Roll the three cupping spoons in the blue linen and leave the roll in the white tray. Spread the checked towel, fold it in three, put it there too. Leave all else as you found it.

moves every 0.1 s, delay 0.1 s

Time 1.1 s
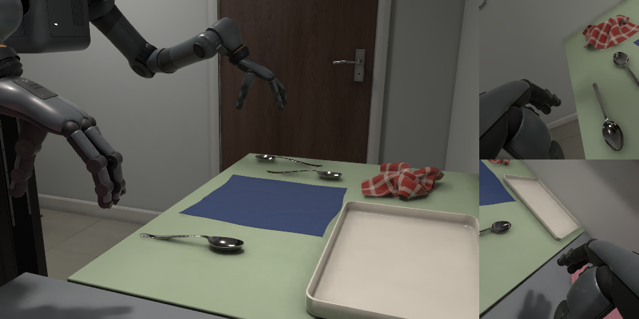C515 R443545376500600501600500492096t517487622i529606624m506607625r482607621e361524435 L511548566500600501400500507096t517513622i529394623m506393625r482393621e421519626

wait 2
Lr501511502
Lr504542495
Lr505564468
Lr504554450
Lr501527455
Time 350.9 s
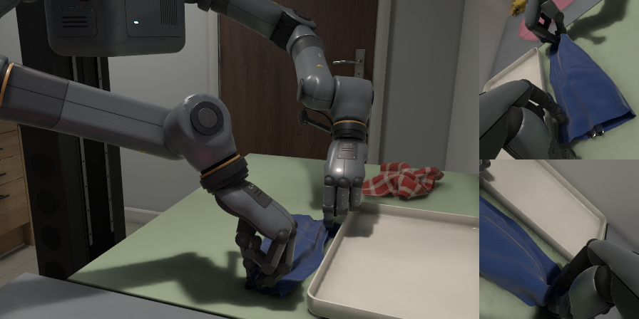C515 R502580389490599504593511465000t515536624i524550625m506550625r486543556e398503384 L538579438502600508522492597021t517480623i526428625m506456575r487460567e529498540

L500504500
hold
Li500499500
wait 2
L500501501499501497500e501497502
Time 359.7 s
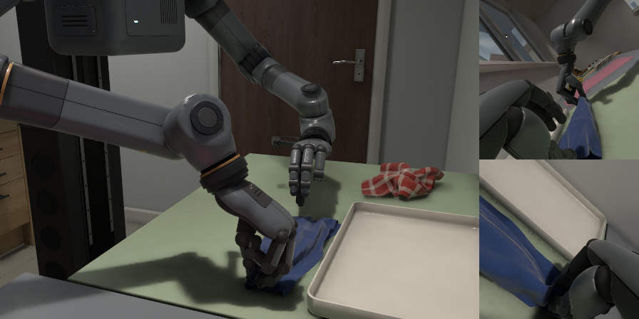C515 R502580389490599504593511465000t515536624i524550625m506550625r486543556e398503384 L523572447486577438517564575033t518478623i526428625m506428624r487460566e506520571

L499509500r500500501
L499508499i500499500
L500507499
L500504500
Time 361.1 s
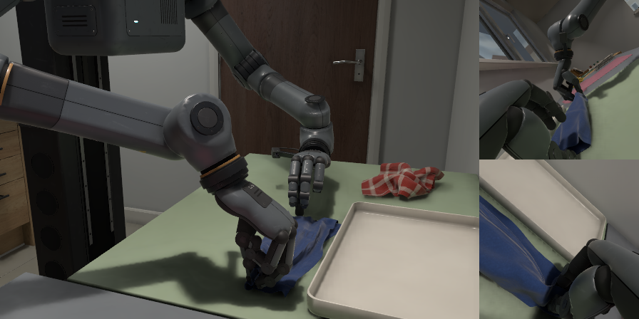C515 R502580389490599504593511465000t515536624i524550625m506550625r486543556e398503384 L523577447485577438517564575039t517481623i526425625m506425625r487460567e504523569

hold
L500499500
Lt499502501
hold
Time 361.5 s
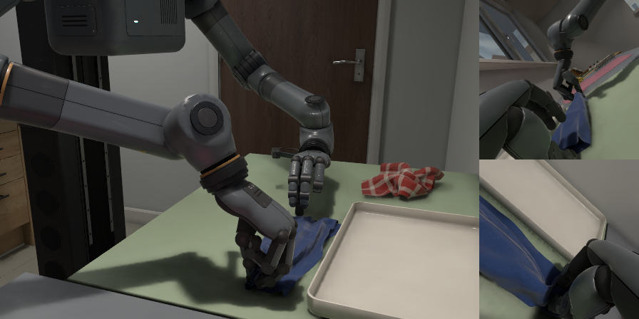C515 R502580389490599504593511465000t515536624i524550625m506550625r486543556e398503384 L523577447485577438517564575039t517481623i526425625m506425625r487460567e504523569

hold
Lt500501500
hold
L500500499
L500499496
L500499493
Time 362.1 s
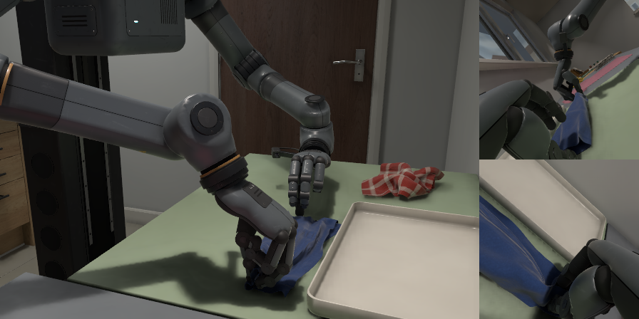C515 R502580389490599504593511465000t515536624i524550625m506550625r486543556e398503384 L523577446485577438517564575040t517481624i526425625m506425625r487460567e504523568

L499499492
L497499492
L496500492
L497500493
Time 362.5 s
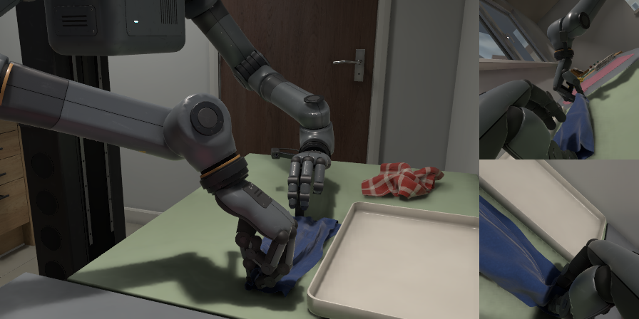C515 R502580389490599504593511465000t515536624i524550625m506550625r486543556e398503384 L522577443485577438517564575040t517482624i526425625m506425625r487460567e505523566

L497500493
L498500494
L499500497
hold
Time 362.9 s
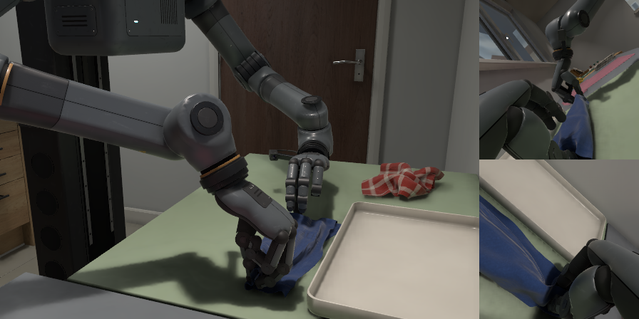C515 R502580389490599504593511465000t515536624i524550625m506550625r486543556e398503384 L521577440485577438517564575040t517482624i526425625m506425625r487460567e505524564

hold
L500501501t500495500i500505500m500504500
L500502501t500494500i499506500m500505500
L500502501m500505500
L500501501t500495500i499506500m500505500
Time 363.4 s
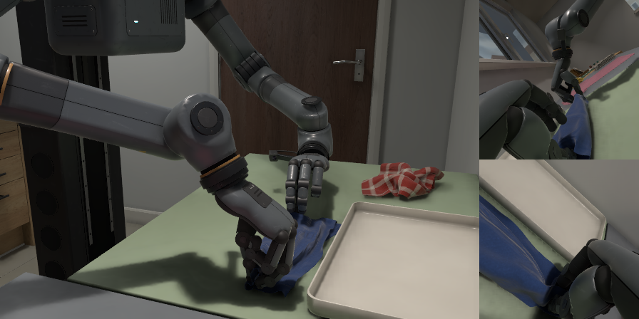C515 R502580389490599504593511465000t515536624i524550625m506550625r486543556e398503384 L521577441485577438517564575030t517477624i526430625m506430625r487460567e505524564

L500501501t500495500i499506500m500505500
L500501501t500495500i499506500m500505500
L500501501t500495500i499507500m500505500
L500501501t500495500i499507500m500505500
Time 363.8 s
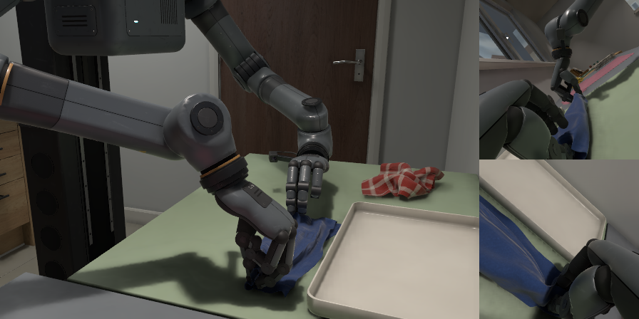C515 R502580389490599504593511465000t515536624i524550625m506550625r486543556e398503384 L521578441485577438517564575019t517472624i525437625m506435625r487460567e504524564

L500501501t500495500i499507500m500505500
L500501501t500495500i499507500m500505500
Lt500494500i499507500m500505500
L500501501t500494500i499507499m500505500
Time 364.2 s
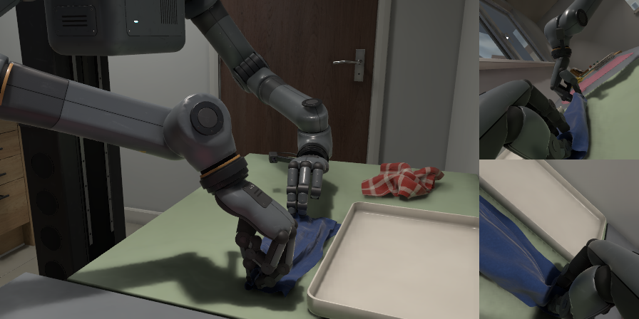C515 R502580389490599504593511465000t515536624i524550625m506550625r486543556e398503384 L521578442485577438517564575006t517466624i524445626m506441625r487460567e504524565

Lt500494500i499507499m500505500
L500501501t500494500m500506500
Lt500493500m500506500
Lt500494499i500503499m500506499
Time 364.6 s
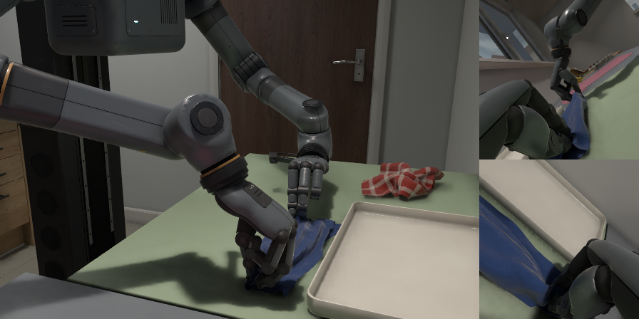C515 R502580389490599504593511465000t515536624i524550625m506550625r486543556e398503384 L521579442485577438517564575000t516463625i524449625m506447625r487460567e504525565

L499501500t501493498i500505499m500502499
Lt502488496i499507498m500504498r500500498
Lr500500497
L500500500
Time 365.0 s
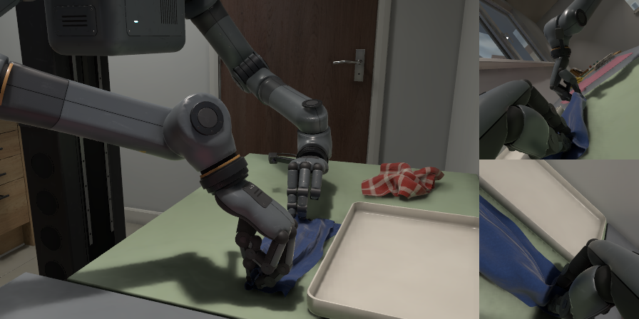C515 R502580389490599504593511465000t515536624i524550625m506550625r486543556e398503384 L521579442485577438517564575000t516462625i524449625m506450625r487460565e503525565

Lr500500497
Lr500500497
hold
L498496501r500500497
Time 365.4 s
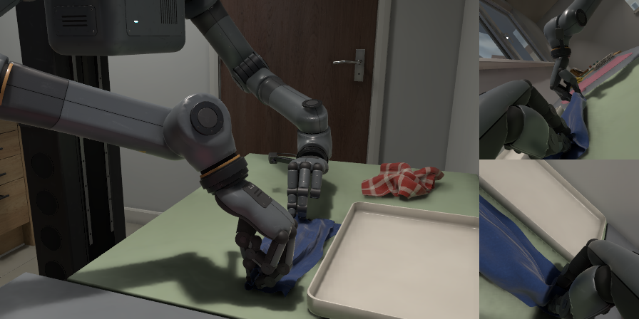C515 R502580389490599504593511465000t515536624i524550625m506550625r486543556e398503384 L521579442485577438517564575000t516462625i524449625m506450625r487459562e503525565

L496491502
L495489502r500499498
L495488502
L495489502t502487496r500499499e505493508
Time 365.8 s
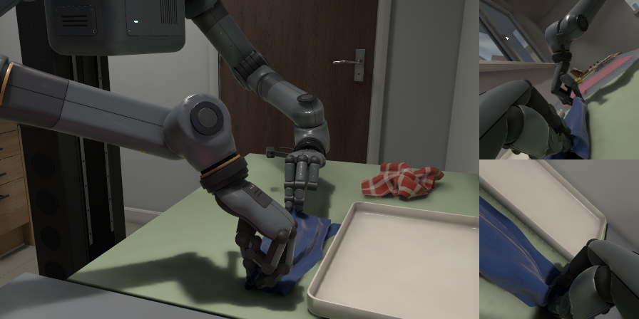C515 R502580389490599504593511465000t515536624i524550625m506550625r486543556e398503384 L519574443485577438517564575000t516462625i524449625m506450625r487459559e505523568

L496491502r500499499e505493507
L497494501i499507497e502497504
Lt502486496r500499499e500499501
Lr500500499
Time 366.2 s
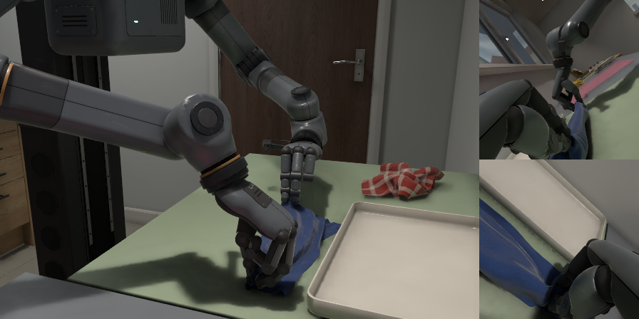C515 R502580389490599504593511465000t515536624i524550625m506550625r486543556e398503384 L518572443485577438517564575000t516463625i524450625m506450625r487458558e506521570

Lr500500498
L499500501t502485496m500504498
L495496502501501499500i499507498
L491492504503502499500
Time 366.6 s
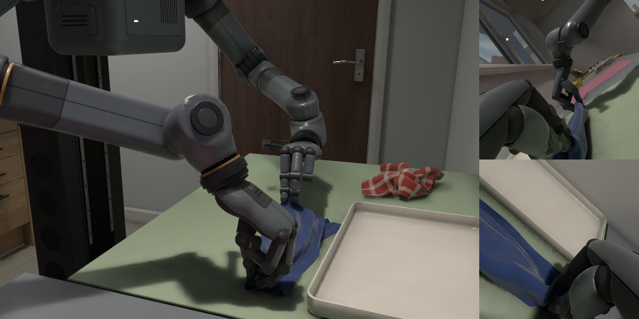C515 R502580389490599504593511465000t515536624i524550625m506550625r486543556e398503384 L517571444485577438518563575000t515462625i524450625m506450625r486458557e506520570

L488491505504502499500t502485495i499508497r500499500
L485492505505502499500t502485495
L484495506505503499500e519478505
L484499506505503498500t503484495m500505497
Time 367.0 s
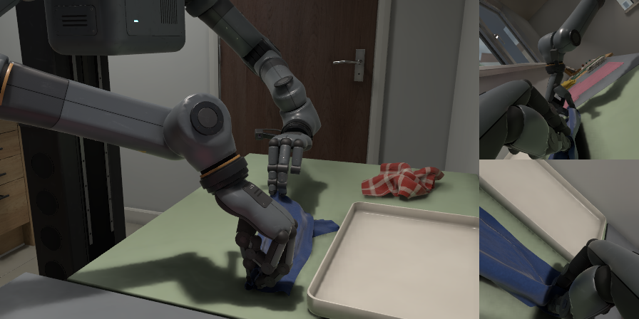C515 R502580389490599504593511465000t515536624i524550625m506550625r486543556e398503384 L511568446485582444521558579000t515462625i524449625m506450625r486457557e514512573

L485501505504502498500
L487502505503502499500i499510496
L492501504t503483494m500506497
Lt503482494i499511496
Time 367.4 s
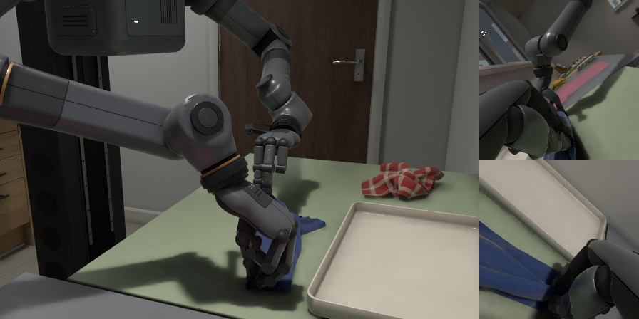C515 R502580389490599504593511465000t515536624i524550625m506550625r486543556e398503384 L506569448485584448525554581000t516461625i524448625m506449625r486457557e518506573

hold
hold
hold
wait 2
L500500498501500500500
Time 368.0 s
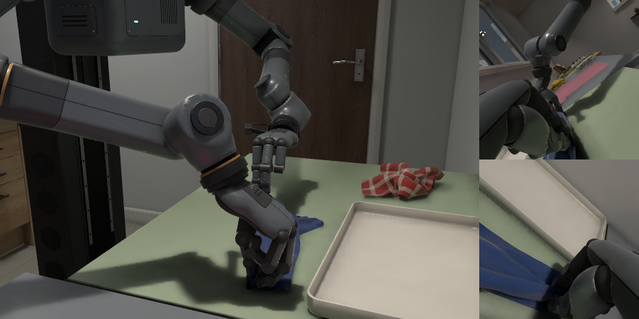C515 R502580389490599504593511465000t515536624i524550625m506550625r486543556e398503384 L506569448485584448525554581000t515461625i524448625m506450625r486457557e518506573

L501500496
L501500496
L500500496
hold
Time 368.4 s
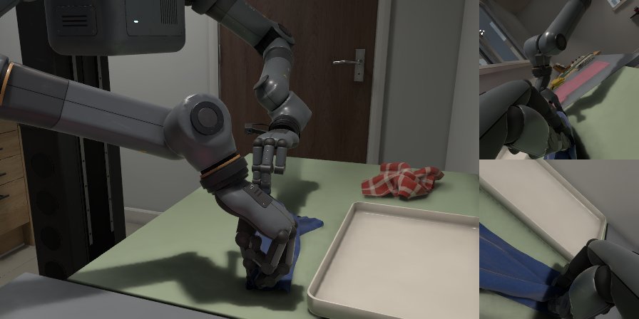C515 R502580389490599504593511465000t515536624i524550625m506550625r486543556e398503384 L506569447485585449524553581000t515461625i524449625m506450625r486457557e520505571

hold
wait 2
Rt507536483i499482492m500485491r500500501
Rt504517493i500498498m500499496r500499505
Rt502494499i501516500m500516499r500498508
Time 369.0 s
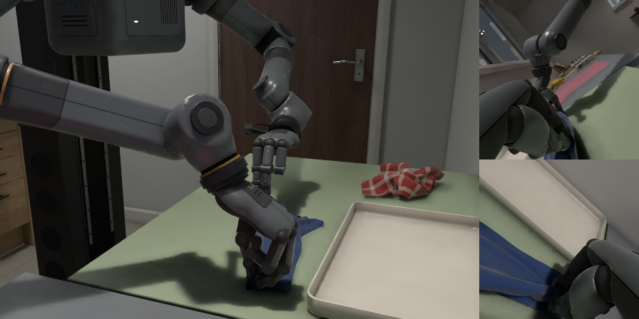C515 R502580389490599504593511465000t515536624i524550625m506550625r486543557e398503384 L506569446485585449525553581000t515461625i524449625m506450625r486457557e520505571

Rt502485500i502522500m500520500r500500507
Rt502482501i502522499m500521501r500500506
Rt500487501i501514499m500511501r500499504
Rt500496500i500504499m500504500
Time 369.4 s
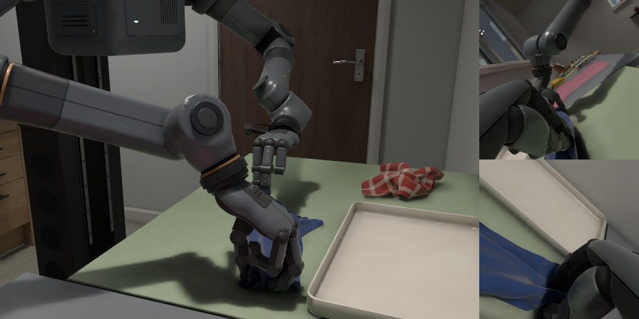C515 R502580389490599504593511465035t517521624i526573625m506573624r487541566e398503384 L506569446485585449525553581000t515461625i524449625m506450625r486457557e520505571

Rm500499500
Ri500499500
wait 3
R500498500
R500495500
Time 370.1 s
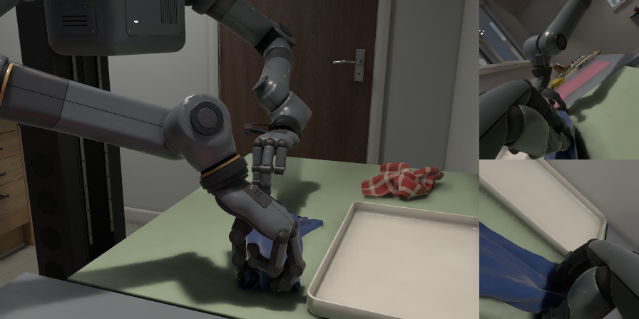C515 R502580389490599504593511465035t517521623i526572624m506572624r487540567e398503384 L506569446485585449525553581000t515461625i524449625m506450625r486457557e520505571

R499491499
R499488498
R500486498500498500500 L500500500
R501486499500494499500
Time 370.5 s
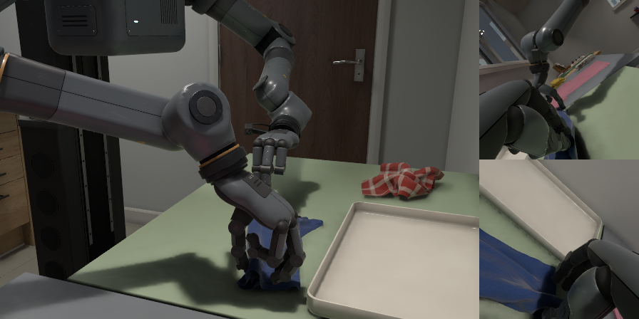C515 R502575388490599504593511466035t517521623i526572624m506572624r487540567e398499382 L506569446485585449525553581000t515461625i524449625m506450625r486457557e520505571

R503488500500490498500
R505493501500486498500
R507496503500483498500
R507497503500482497500
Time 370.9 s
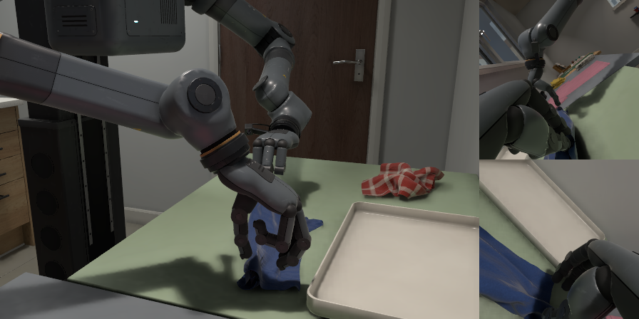C515 R504571388492600502599508485035t517521623i526572624m506572624r487540567e399493379 L506569446485585449525553581000t515461625i524449625m506450625r486457557e520505571

R507497503500482497500
R507497504500483497500
R507496504500483497500
R506496503500483497500
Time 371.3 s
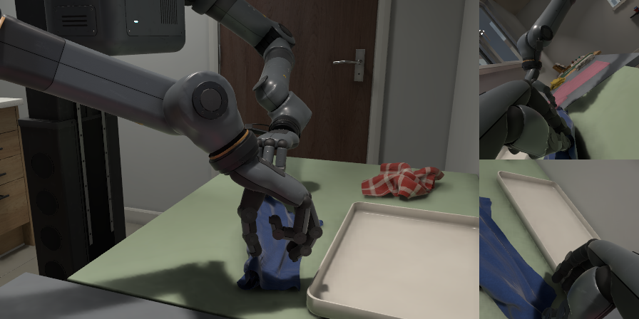C515 R507570390496600500600504509035t517521623i526572624m506572624r487540567e401489377 L506569446485585449525553581000t515461625i524449625m506450625r486457557e520505571

R506497502500485498500
R504498502500489499500
R502498501500494499500
R501499500
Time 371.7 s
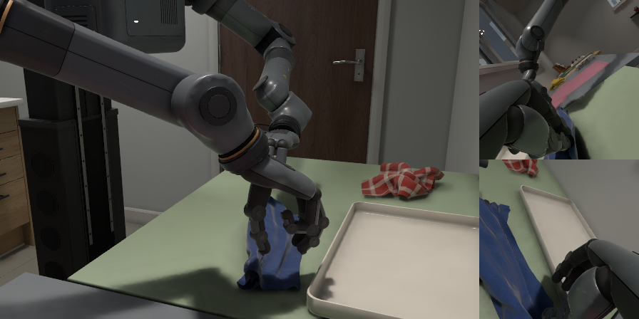C515 R509569391500600499596500529035t517521623i526572624m506572624r487540567e406483374 L506569446485585449524553581000t515461625i524449625m506450625r486457557e520505571

R500500500500499500500
hold
hold
R501502501500497500500
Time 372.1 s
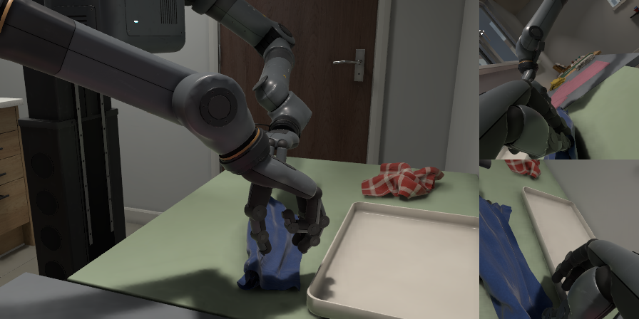C515 R509569390500600499596500530035t517521623i526572624m506572624r487540567e406483374 L506569446485585449525553581000t515461625i524449625m506450625r486457557e520505571

R501505501500493500500t500509499i500497500m500496499r500500499
R502509501500489500500t500502500i500499500m500498500
R502512500500486501500t500506499i500498500m500497500
R503512501500485501500t501516496i499491498m500492498r500500498
